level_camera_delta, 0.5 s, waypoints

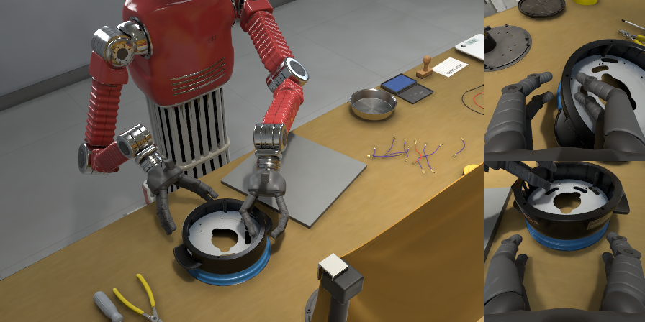R -179 987 985, 60 59 -54, -67 0 -74, 126, tips 18 -74 147, 18 74 147, -18 74 147, -18 -74 147. L 7 963 884, -11 62 -78, -99 0 14, 36, tips 18 25 146, 18 -27 147, -18 -27 147, -18 26 147. Camera 1781, -3 64 77, 100 5 0

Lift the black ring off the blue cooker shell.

R500501499500500500500t500499499i500501499m500501499r500499499 L500500500500500500482t500490500i500509500m500509500r500489500
